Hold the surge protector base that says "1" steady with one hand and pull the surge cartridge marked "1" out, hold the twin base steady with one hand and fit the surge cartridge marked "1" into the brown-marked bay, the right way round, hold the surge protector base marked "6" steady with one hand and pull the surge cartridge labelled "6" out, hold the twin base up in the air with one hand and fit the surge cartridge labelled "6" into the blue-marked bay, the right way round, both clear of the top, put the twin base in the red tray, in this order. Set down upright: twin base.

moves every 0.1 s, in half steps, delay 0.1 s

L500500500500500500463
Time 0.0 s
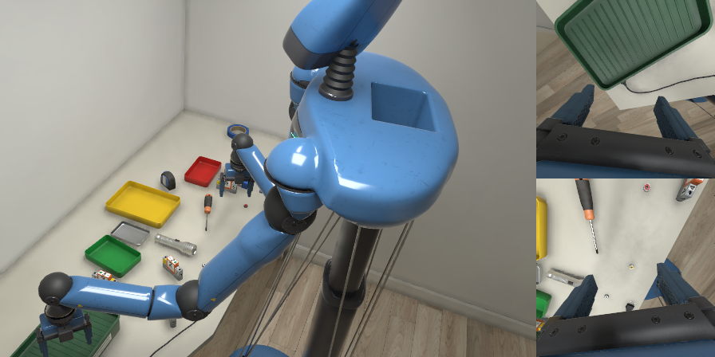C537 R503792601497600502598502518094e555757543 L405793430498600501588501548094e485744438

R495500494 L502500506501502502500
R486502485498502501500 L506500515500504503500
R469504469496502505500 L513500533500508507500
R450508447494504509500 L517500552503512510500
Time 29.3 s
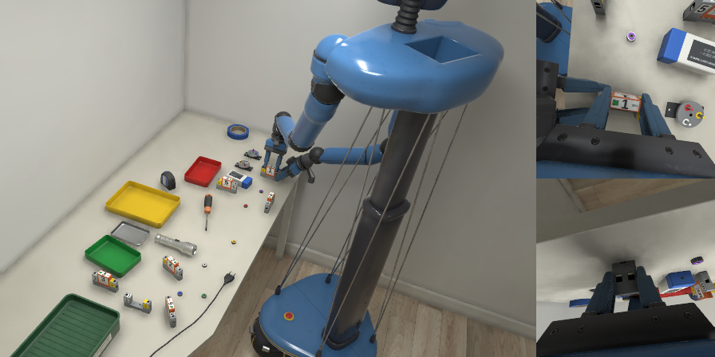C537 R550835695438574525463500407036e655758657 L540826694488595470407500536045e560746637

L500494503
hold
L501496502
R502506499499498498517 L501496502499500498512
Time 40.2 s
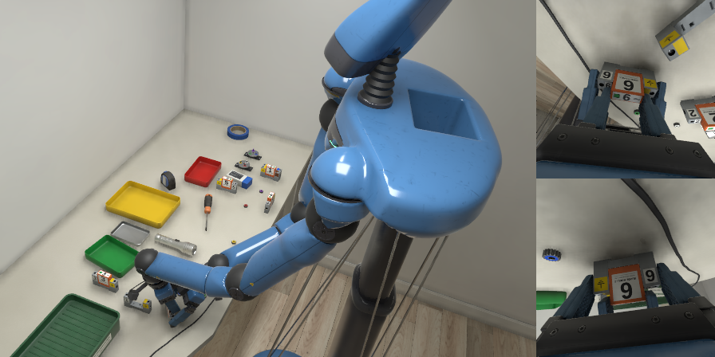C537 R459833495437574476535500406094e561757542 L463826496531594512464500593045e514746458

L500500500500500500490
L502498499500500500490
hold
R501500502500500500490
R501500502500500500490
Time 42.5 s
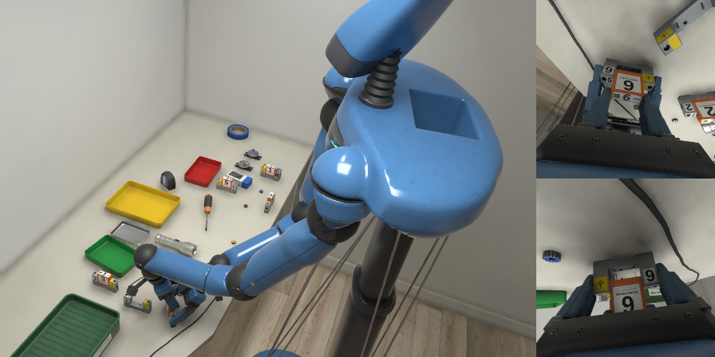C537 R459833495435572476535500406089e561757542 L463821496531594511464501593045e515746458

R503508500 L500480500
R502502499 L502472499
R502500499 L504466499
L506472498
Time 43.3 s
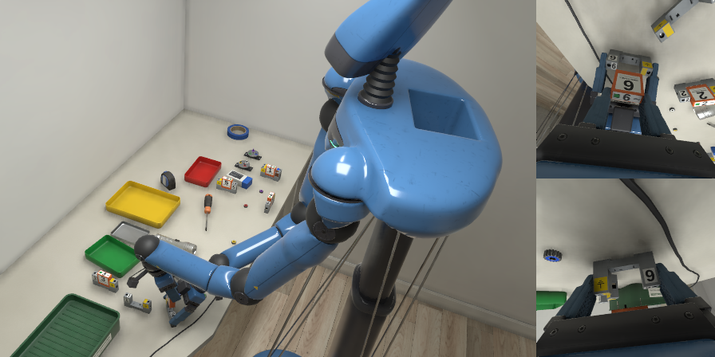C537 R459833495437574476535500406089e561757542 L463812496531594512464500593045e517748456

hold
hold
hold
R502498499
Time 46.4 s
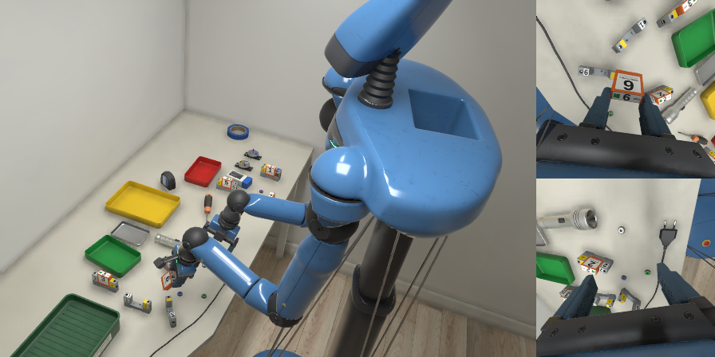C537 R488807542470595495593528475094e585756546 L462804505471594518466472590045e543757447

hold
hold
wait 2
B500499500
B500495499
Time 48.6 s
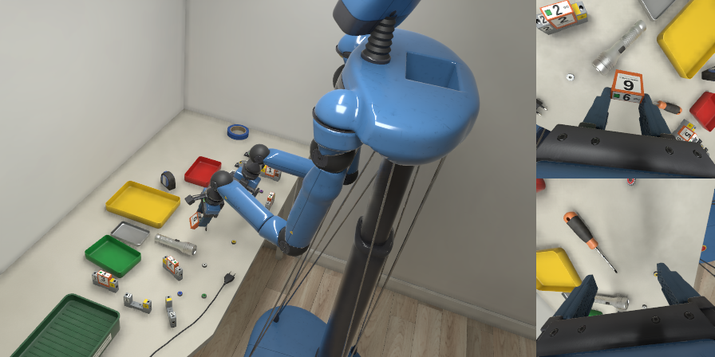C537 R506807618471596499590527466094e604756616 L476804583473594521475472593045e552757521

B501442487
B500443488
B500444489
B500447489
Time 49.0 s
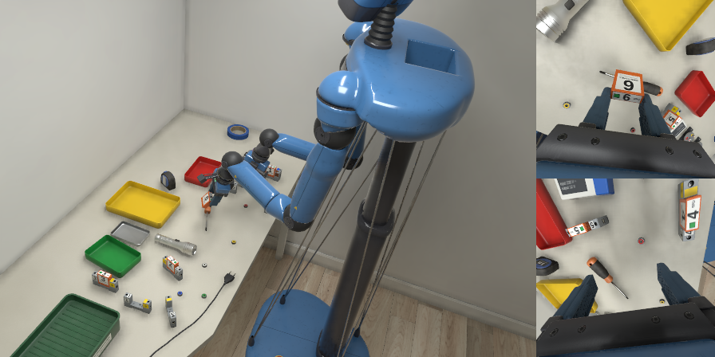C537 R514807646471596500589527463094e612756640 L483804613473594522479472594045e557757548

B500450489
B500453489
B500456490
B500459492
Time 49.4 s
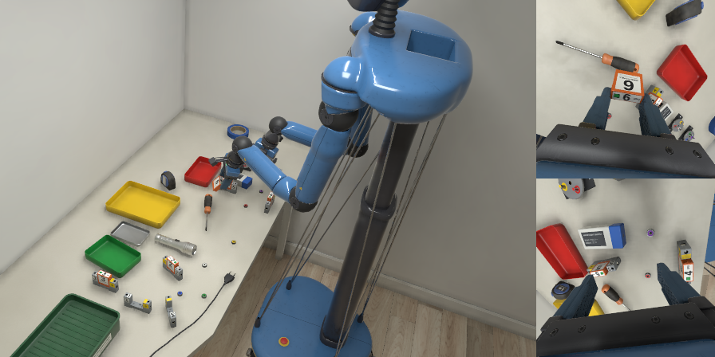C537 R523807671471596501588527460094e620756660 L491804638474594523482472594045e562757570

B501464493
B501468493
B500473494
B500479495
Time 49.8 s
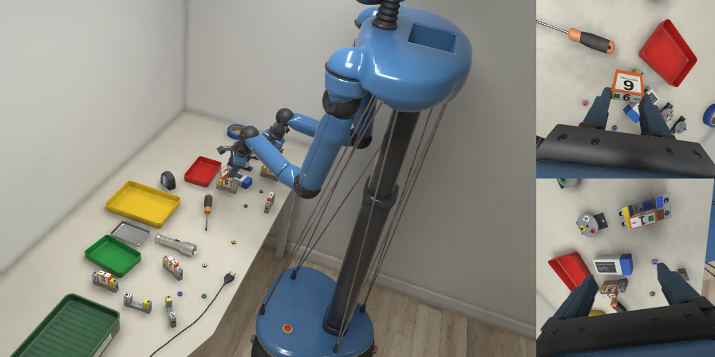C537 R529807688471596501587527458094e626756674 L496804656475594523484472595045e566757585

B500484496
B500489498
B500495499
hold
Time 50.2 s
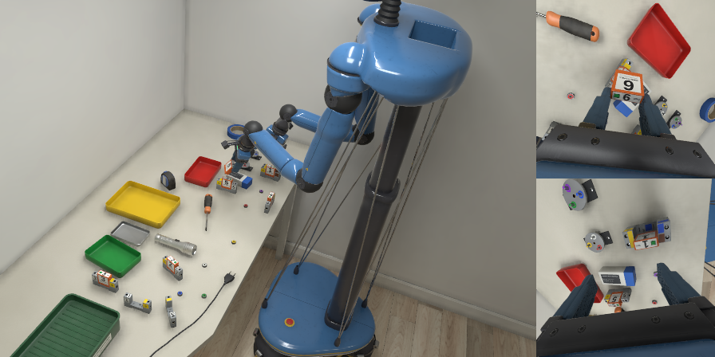C537 R532807694471596502586527457094e628756679 L499804663475594524485472595045e567757590

hold
hold
hold
hold
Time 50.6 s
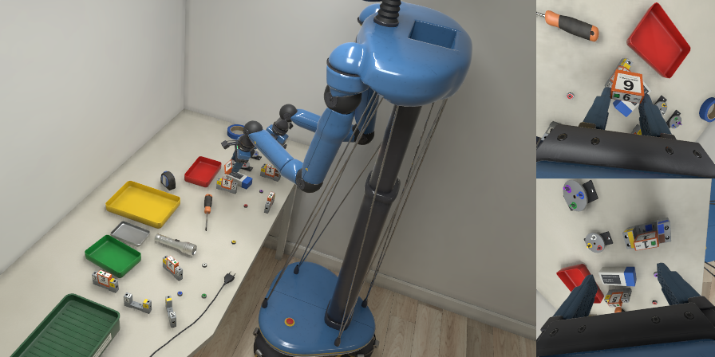C537 R532807694471596502586527457094e628756678 L499804663475594524485472595045e567757590

R502500503
R505506506492498499500
R511514512480494500500
R521528522464490499500
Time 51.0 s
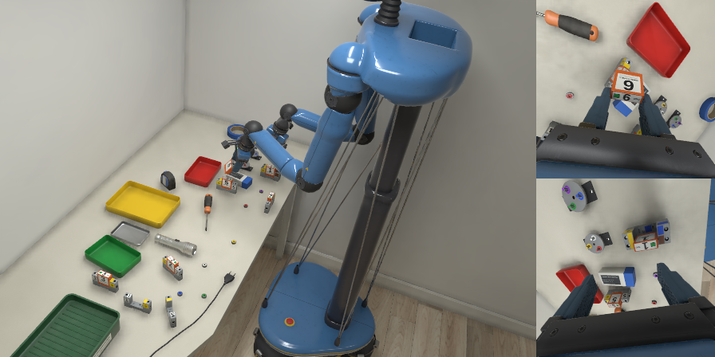C537 R533808695471596497587525457094e627756677 L499804663475594524485472595045e567757590

R533538530450488497500
R537542539442486499500
R540542543437484500500
R532530536448486501500
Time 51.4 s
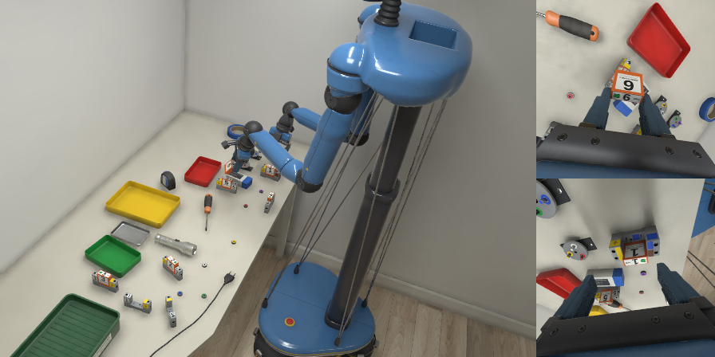C537 R540816702474586457591508460094e615758679 L499804663475594524485472595045e567757590

R521518524467492503500
R511508512484496499500
hold
hold
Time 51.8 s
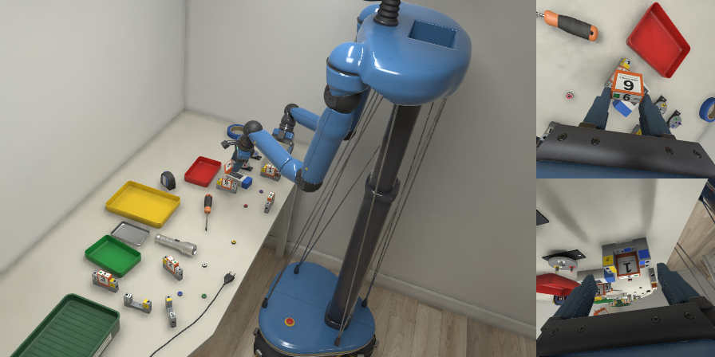C537 R544820707476574437593500464094e610757685 L499804663475594524485472595045e567757590

hold
R500500500500500500500
hold
R500504503
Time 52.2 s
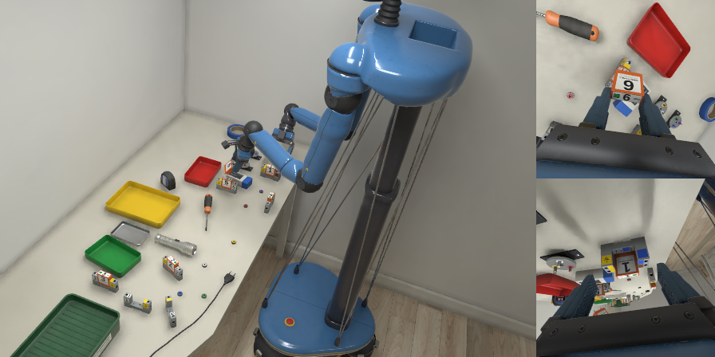C537 R544820706476574437593500464094e610757685 L499804663475594524485472595045e567757590

R499512498
R500520493
R499528488
R496532488
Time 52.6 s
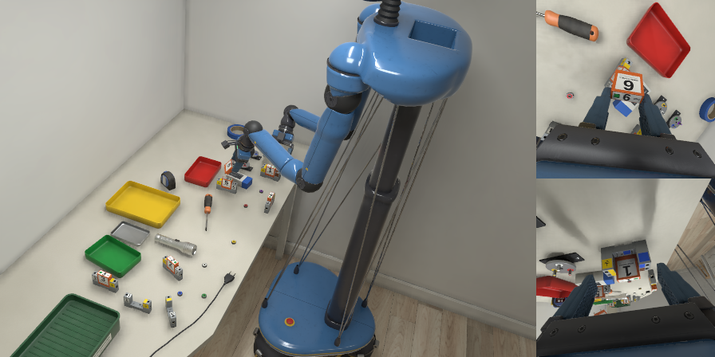C537 R544823706476574437593500464094e609757685 L499804663475594524485472595045e567757590

R494528485
R493524480
R493524478
R494522479
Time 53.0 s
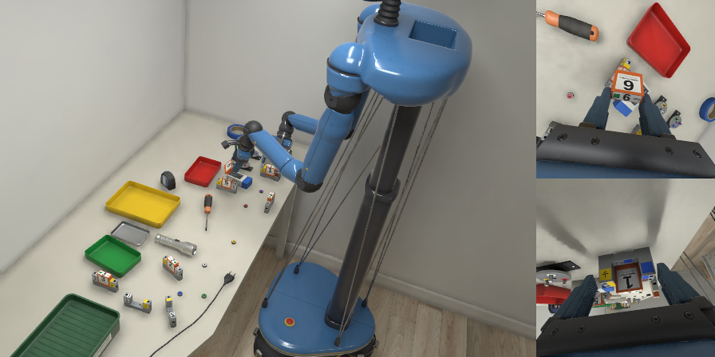C537 R542830702476574437593500464094e609757685 L499804663475594524485472595045e567757590

R496516485
R497510492
hold
R500500500
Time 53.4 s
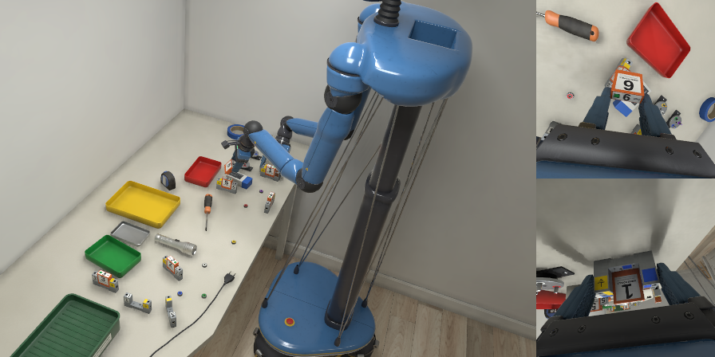C537 R541833699476574437593500464094e608757685 L499804663475594524485472595045e567757590

R500500500500500500460
R502500499500500500460
R502500499500500500460
R500500500500500500490
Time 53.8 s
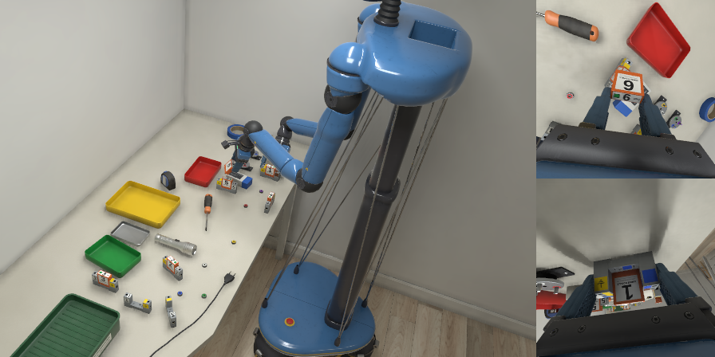C537 R542833699476574437593500464090e609757685 L499804663475594524485472595045e567757590

R500500500500500500490
R500500500500500500490
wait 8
R500496500
R500488500
R498476497502502499500 L505498504500498497500
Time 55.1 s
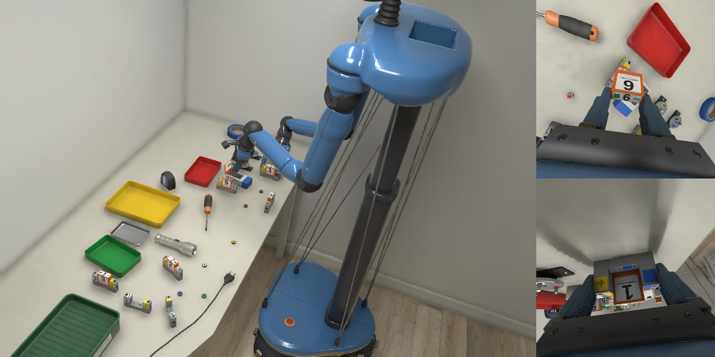C537 R542832699476574437593500464089e609757685 L499804663475594524485472595045e567757590

R496466491503504500500 L516494508504494492500
R494460479506512498500 L541488521509482478500
R493460470508520494500 L569482538514470462500
R489462463508524494500 L593474553515460446500
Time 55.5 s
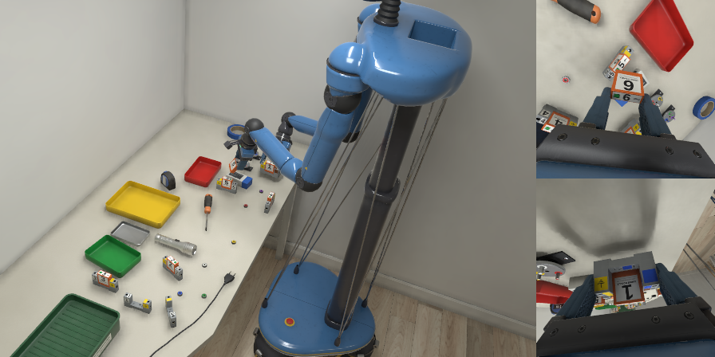C537 R540824695473578444590499455089e616757679 L508802668487595527468470590045e566756592

R487466460509526496500 L610470562512454436500
R488470461509524496500 L611468564508454434500
R490472467508522497500 L602470558506460438500
R492480476506516498500 L574476542502470453500
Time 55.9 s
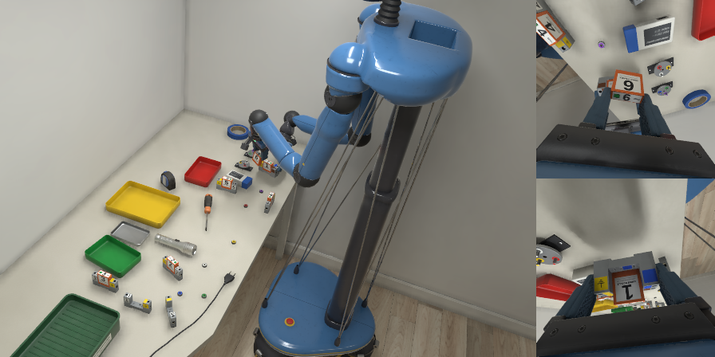C537 R537817687467583456580500439089e626756674 L531795681521591535430489570045e564755597

R495486484502510499500 L546484525500480470500
R497492492500506500500 L522492513501490484500
L506498505501498494500
L500500500
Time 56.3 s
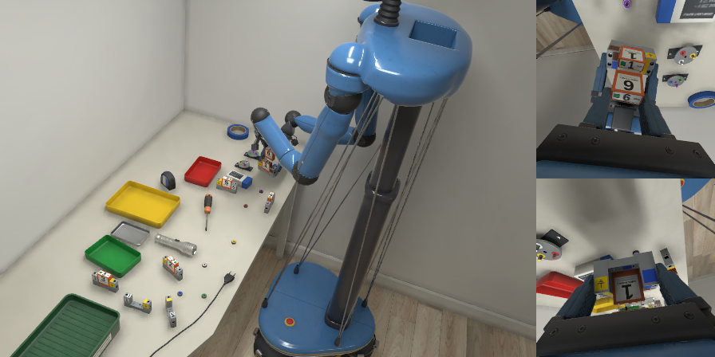C537 R537816685465584459576500435089e628756673 L537793685531587537423500564045e564755598

hold
hold
L501500502498500501500
L502502503497500502500
L504506505497500502500
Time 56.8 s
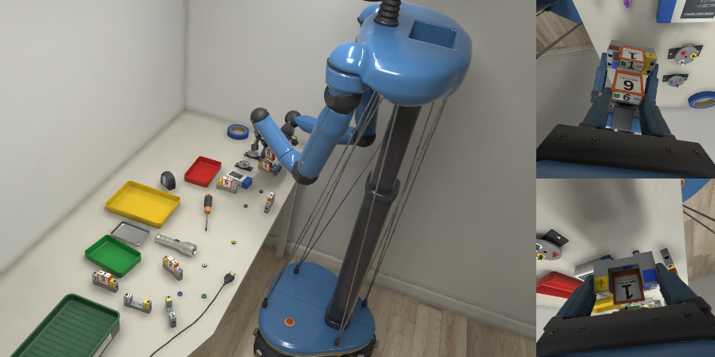C537 R537816685465584458576500435089e628756674 L537793685531588537423500564045e564755598

L503512508497500502500
L502522506
L502530503
L503532500
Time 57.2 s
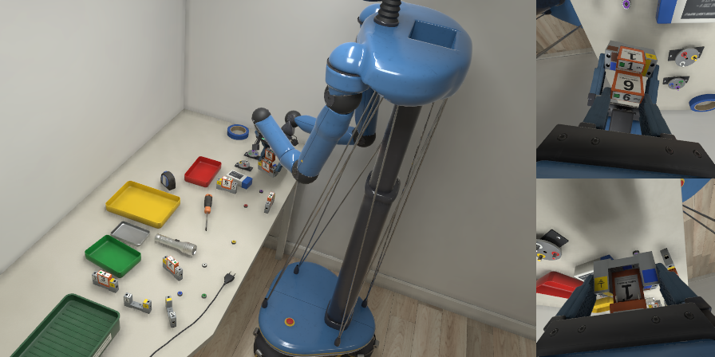C537 R537816685465584458576500435089e628756674 L538797687529589535423501564045e564755599

L503530500
L503524500
L500516500
L500508500
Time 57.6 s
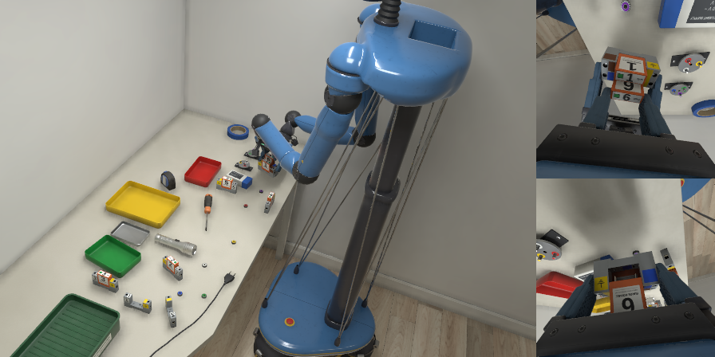C537 R537816685465584458576500435089e628756674 L538804687529589535423500564045e564755599

hold
hold
L500500500
L502504499
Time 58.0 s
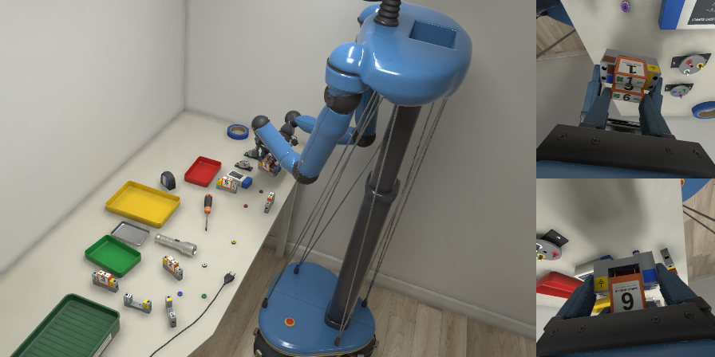C537 R537816685465584458576500435089e628756674 L538804687529589535423500564045e564755599

R500494500 L503510500503500500500
R497490500 L504516499
R496488498 L505522496
R493482498 L505528496
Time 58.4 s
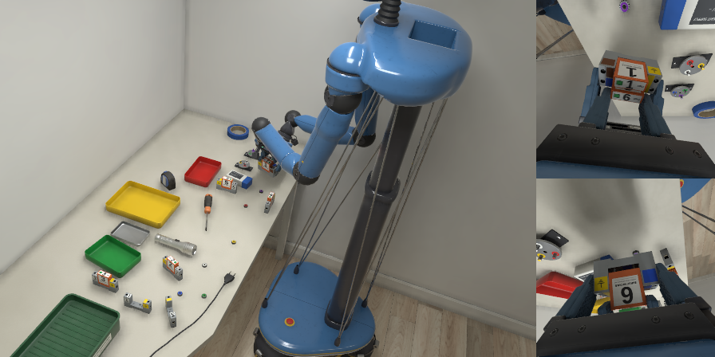C537 R537816685466585459576500436089e628756674 L539806687529588536423499564045e564755598

R492478499 L506530495
R492474499 L508532497
R492472499
hold
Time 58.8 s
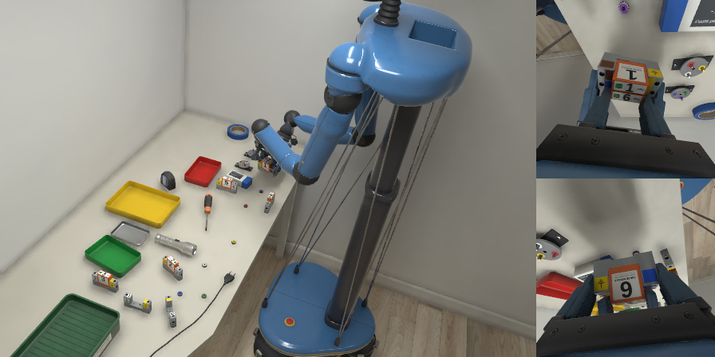C537 R536816684466585460577500436089e628756674 L538808687529588537423499564045e564755598

hold
R496482501 L506518498
R498488501 L506512501
R502496503 L504504502
R504502502 L502496503
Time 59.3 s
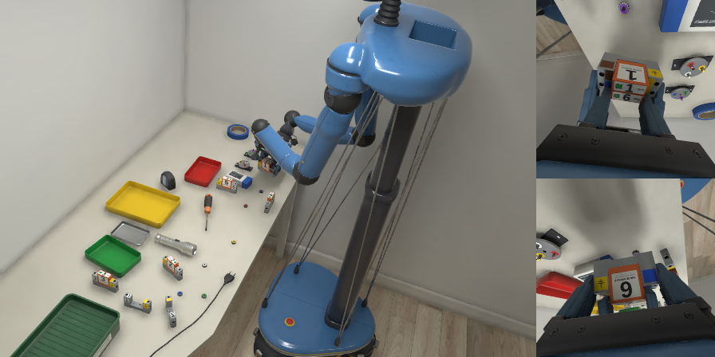C537 R536816684466584459577500436089e628756674 L538808687529589536423499564045e564755598

R504504502 L500494503
hold
hold
hold
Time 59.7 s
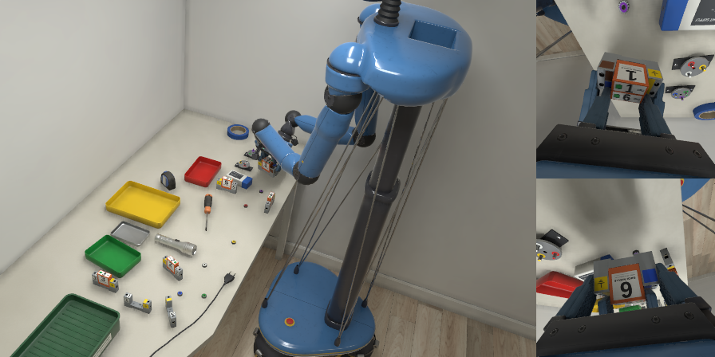C537 R537815685465584458576500435089e628756673 L539808687529589536423499564045e564755599

L500494500499500498512
hold
hold
hold
L500498497500500500500
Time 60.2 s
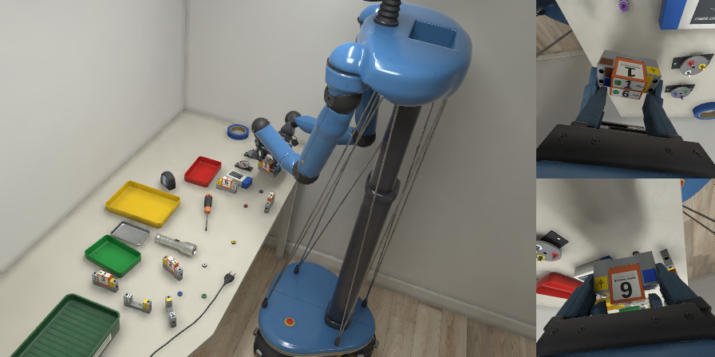C537 R537816685465584458576500435089e628756673 L538807688530589536423500564057e564755599

L500492497
L499484496
L496472495
R493492508500504497500 L494462489500500503500
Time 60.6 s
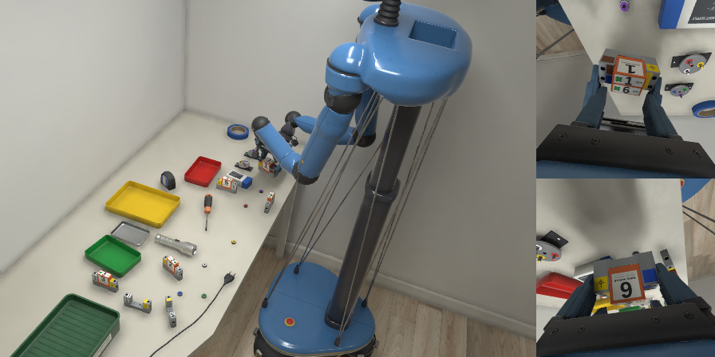C537 R537816685465584458576500435089e628756673 L538803687529589536423500564057e564755598

R481484522505514494500 L490452477499500508500
R467474540509526488500 L481448459496498515500
R453462558512538483500 L475444441494496522500
R441454572517548482500 L470442430492496526500
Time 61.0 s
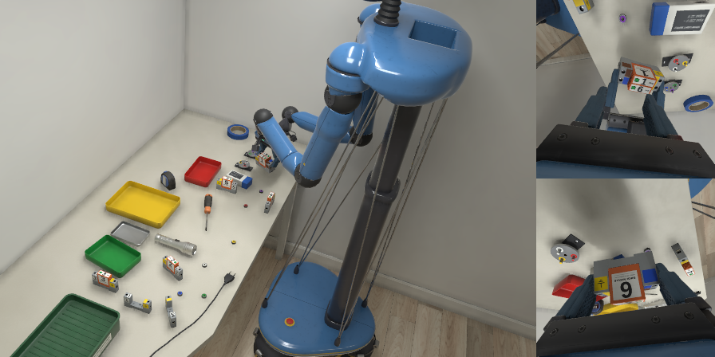C537 R530811694466589471562498422089e622757677 L534791678518592534422492563057e567756593

R435448579518554484500 L466440423492496529500
R433446581519556488500 L467438420493496530500
R432448579520556493500 L465440421493496530500
R431460565516552498500 L470446430493496528500
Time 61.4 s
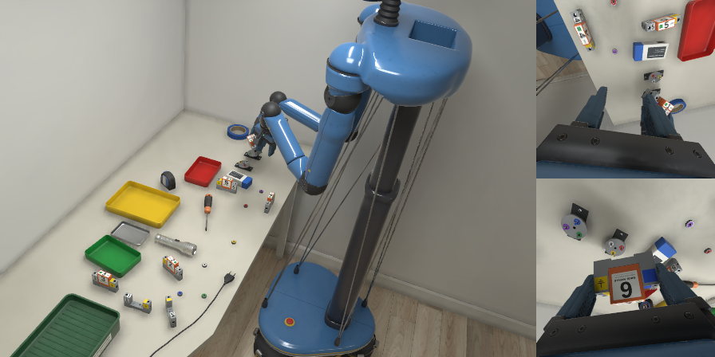C537 R515800711468595498524506403089e607757683 L526778661496595530424477561057e572757586

R429476539512546506500 L478456444494498522500
R428502507508538514500 L484470462494498515500
R424526475503528520500 L493484480496498508500
R419542453500522523500 L500494493500500503500
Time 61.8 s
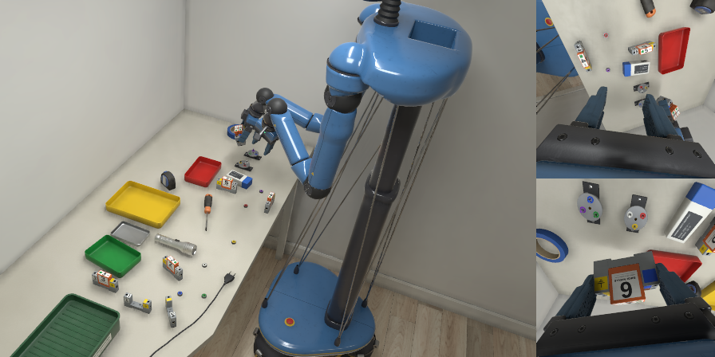C537 R498800714462591514494513401089e597756685 L523770652484595527426470560057e574757583

R418550442496518525500 L503500500
R417554437495516526500
R417554437494516525500 L502500503
R424550439494514525500 L504498502
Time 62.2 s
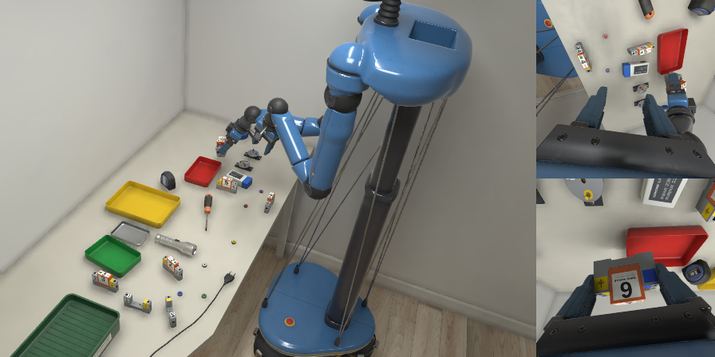C537 R479812702448584519477508403089e589754683 L523770652484595527426470560057e574757583

R431546445494512522500
R446538455494510519500
R466524468495506514500 L503500500
R484514482498502507500
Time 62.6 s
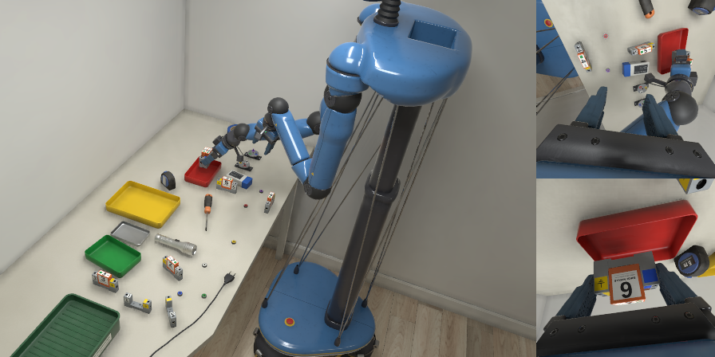C537 R467820692439576520469500405089e579751681 L524770652484595527426470560057e574757583

R495504494
hold
hold
hold
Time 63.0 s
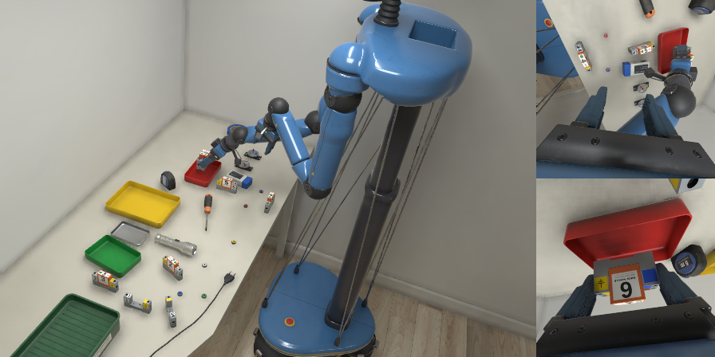C537 R466820691438576520469500405089e578751681 L524770652484595527426470560057e574757583

R500508500500500503500
R499520498501498504500
R499532498502496503500
R499540498
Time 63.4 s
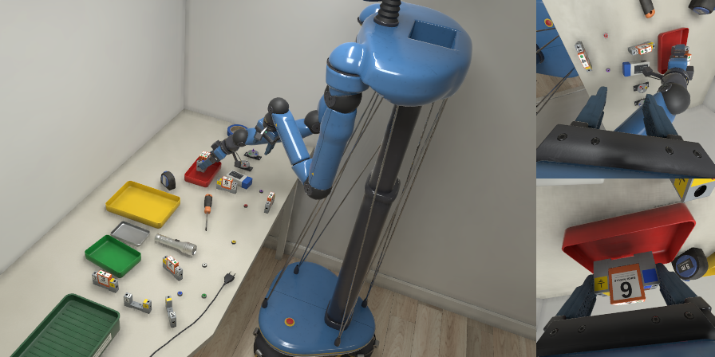C537 R466825691436575520470500405089e577750681 L524770652484595527426470560057e574757583

R500538500500498503500
R500528500
R502516499
R503508500
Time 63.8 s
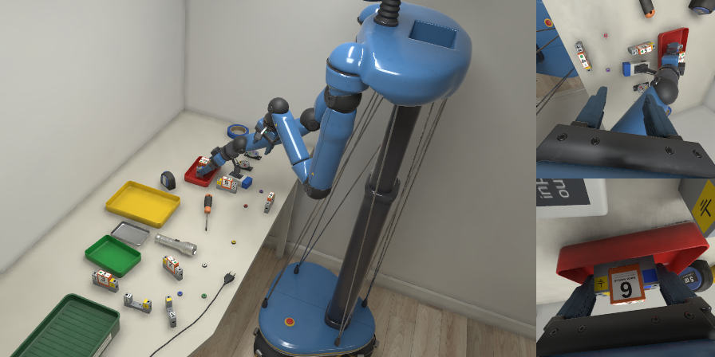C537 R465832691435574519471500404089e573748681 L524770652484595527426470560057e574757583

hold
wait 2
R500502500
hold
hold
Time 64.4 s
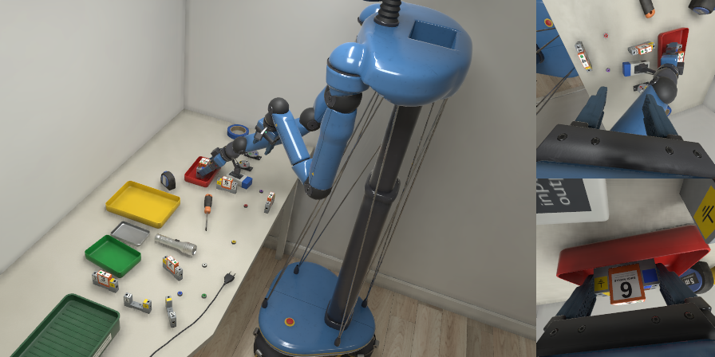C537 R466832691435574519471500404089e572748681 L524770652484595527426470560057e574757583

R500502500500500500510
hold
hold
R500502500
R500498500
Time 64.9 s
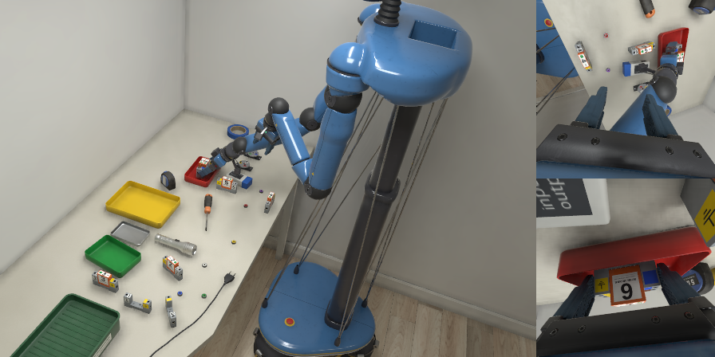C537 R466833691435574519471500404094e572748681 L524770652484595527426470560057e574758583

R506494498
R510488497
R518480494
R525472494
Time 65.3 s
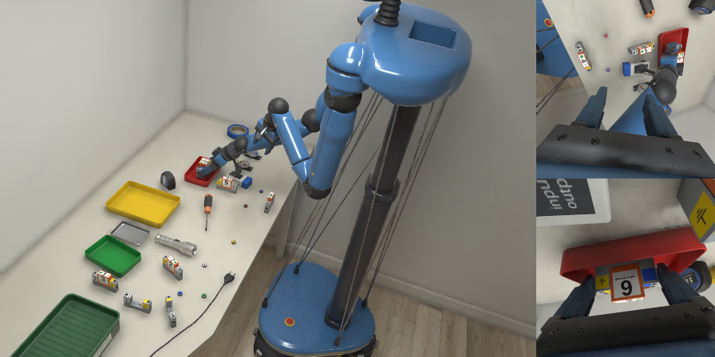C537 R468830691435574519471500404094e577750681 L524770652484595527426470560057e574757583

R531464494499500498500 L500500497
R535458496498500497500 L498502494
R541446501494502492500 L496506481498502504500
R548434507491502484500 L491510469496502505500
